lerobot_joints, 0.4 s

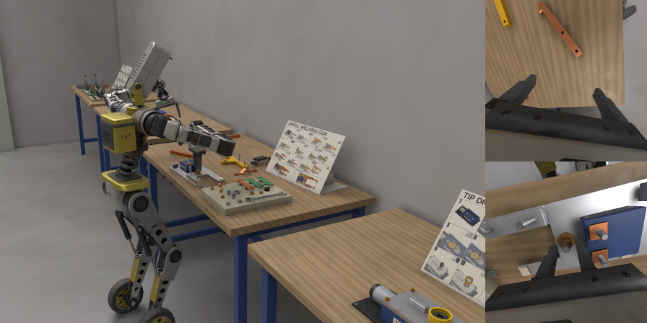R joints 67 42 -78 133 -106 98 -85, 297 -123 911, 0 0 -100, 13 99 0, 36. L joints 101 78 -86 100 -80 90 -105, 434 383 1060, 19 -17 -97, -76 60 -26, 110. Torso joints 420. Base. Camera -953 -2074 1664, 59 75 -30, 78 -62 0
{"right_j1.pos": 66.6, "right_j2.pos": 42.4, "right_j3.pos": -78.4, "right_j4.pos": 132.8, "right_j5.pos": -105.6, "right_j6.pos": 97.9, "right_j7.pos": -85.1, "right_grip.pos": 33, "left_j1.pos": 101.3, "left_j2.pos": 78.0, "left_j3.pos": -86.5, "left_j4.pos": 100.1, "left_j5.pos": -80.0, "left_j6.pos": 89.9, "left_j7.pos": -105.1, "left_grip.pos": 100, "t1.pos": 419.6, "forward.pos": 0.0, "left.pos": 0.0, "turn_left.pos": 0.0}

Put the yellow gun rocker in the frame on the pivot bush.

{"right_j1.pos": 76.5, "right_j2.pos": 40.1, "right_j3.pos": -75.7, "right_j4.pos": 129.6, "right_j5.pos": -94.3, "right_j6.pos": 100.8, "right_j7.pos": -78.3, "right_grip.pos": 33, "left_j1.pos": 101.2, "left_j2.pos": 78.0, "left_j3.pos": -86.5, "left_j4.pos": 100.1, "left_j5.pos": -80.1, "left_j6.pos": 89.8, "left_j7.pos": -105.1, "left_grip.pos": 100, "t1.pos": 420.2, "forward.pos": -0.1, "left.pos": 0.0, "turn_left.pos": 0.0}
